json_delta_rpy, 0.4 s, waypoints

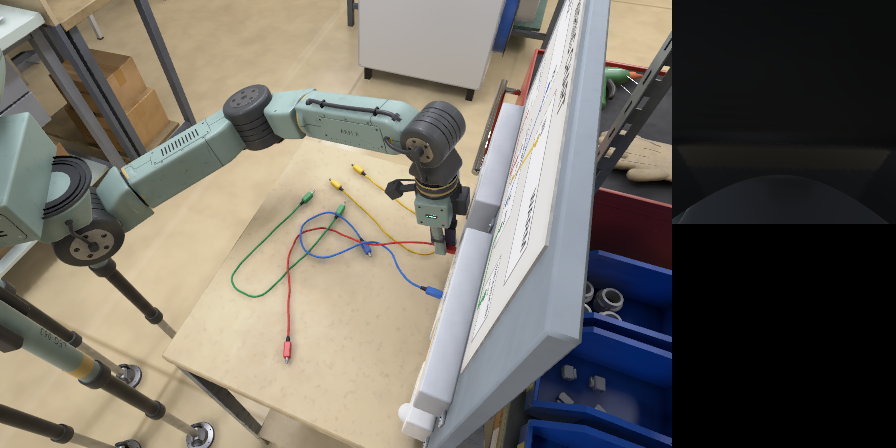R 837 -184 78, 17 -12 -98, -60 -80 0, 11. Base. Camera 569 -545 716, 12 58 -81, 96 -26 -4

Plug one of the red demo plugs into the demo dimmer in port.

{"arm": {"position": {"x": -0.8, "y": 0.0, "z": 0.0}, "rotation": {"roll": 0.0, "pitch": 0.5, "yaw": 0.0}, "grip": 0.22}, "base": {"forward": -0.1, "left": 0.1, "turn_left": 0.0}}
